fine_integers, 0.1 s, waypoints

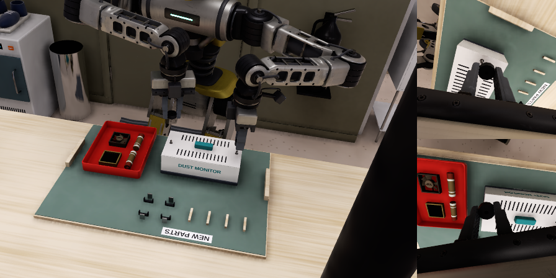R 363 104 986, 0 0 -100, -57 82 0, 25. L 367 307 970, 1 0 -100, 92 39 1, 26. Camera 1172 513 1614, -74 -27 -62, -40 91 8
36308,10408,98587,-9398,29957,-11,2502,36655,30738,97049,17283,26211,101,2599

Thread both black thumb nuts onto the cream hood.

39852,12265,97550,-15124,27499,-32,1362,35887,30190,96160,17240,26246,43,1354
